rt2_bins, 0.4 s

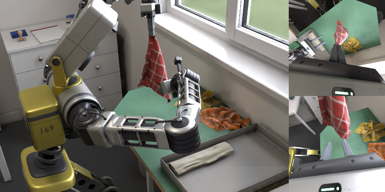R 411 -43 217, 3 82 -57, 100 -5 0, 33. L 428 101 401, -5 -16 -99, 66 74 -15, 2. Base. Camera -151 -1078 875, 35 79 -50, 90 -44 -5

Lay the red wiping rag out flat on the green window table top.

0 128 128 128 128 128 128 178 128 131 128 119 145 186 255 128 128 128
